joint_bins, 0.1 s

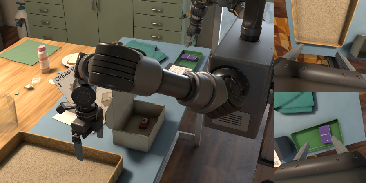R joints 104 70 -124 55 -64 18 79, 479 -732 126, 20 0 -98, -1 -100 0, 75. L joints -39 132 30 120 -59 19 150, 438 406 233, 0 0 -100, 0 -100 0, 110. Torso joints 738. Base. Camera -94 1126 982, 38 -76 -53, -90 -44 -1

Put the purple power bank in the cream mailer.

115 123 128 116 137 137 127 174 128 128 128 128 128 128 128 255 128 128 128 128
